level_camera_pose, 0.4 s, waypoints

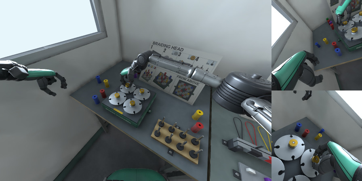R -53 379 431, 1 100 0, -87 1 49, 19, tips 14 31 124, 23 63 125, 6 65 125, -10 40 61, -21 40 55. L -381 312 318, 0 100 0, -28 0 -96, 38, tips 15 -20 124, 24 -73 125, 6 -73 126, -10 -40 66, -21 -39 60. Base. Head 1 36. Camera 469, 0 71 71, 100 0 0
R487595358501600500413501549019t500500500i500500500m500500500r500500500l500500500 L405578329500600500472500404038t500500500i500500500m500500500r500500500l500500500 B500500500 E500500

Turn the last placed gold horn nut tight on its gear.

R486595358500600499461501592003t504527489i498488496m500487495r500501496l500500497 E501500
